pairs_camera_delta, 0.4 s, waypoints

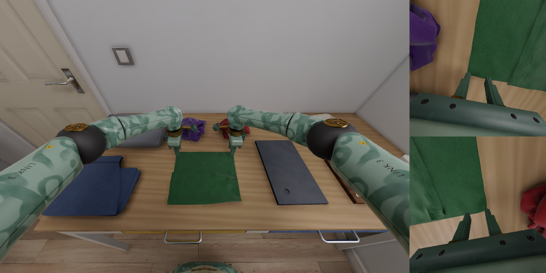R 132 65 695, 1 70 71, -1 -71 70, 32. L -131 68 698, -1 71 71, -1 71 -71, 32. Base. Head 0 46. Camera 597, 0 -70 -72

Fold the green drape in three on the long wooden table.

R: position x=-1 y=+27 z=+28 rotation rx=+0.6 ry=-0.4 rz=+0.3 | L: position x=+1 y=+24 z=+25 rotation rx=+0.6 ry=+0.1 rz=-0.5 | base forward=+0 left=+0 turn_left=+0.0
